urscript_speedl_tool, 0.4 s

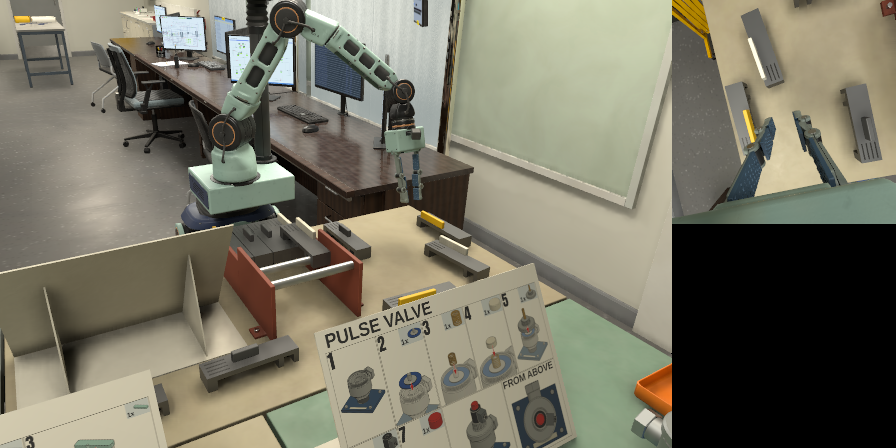R 220 561 1418, 14 96 -25, -86 0 -51, 34. Base. Camera 1557, 1 42 91, 100 -2 0

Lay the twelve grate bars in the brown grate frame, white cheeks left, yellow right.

speedl(in_tool([-0.022, -0.188, 0.070, 0.01, 0.02, -0.01]), a=5)
rq_move(192)
set_base([0.000, 0.000, 0.000])
